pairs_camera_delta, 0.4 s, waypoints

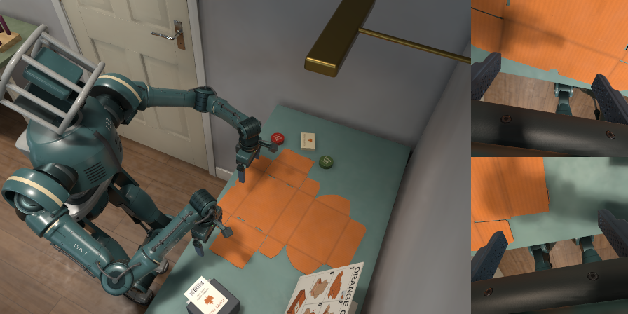R -82 257 1274, 4 62 78, -45 71 -54, 110. L 50 38 1440, 3 63 78, -46 70 -55, 110. Base. Camera 2061, -3 -63 -78

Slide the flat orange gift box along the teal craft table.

R: position x=+0 y=+0 z=+0 | L: position x=+0 y=+0 z=+0 | base forward=+4 left=+62 turn_left=-2.5
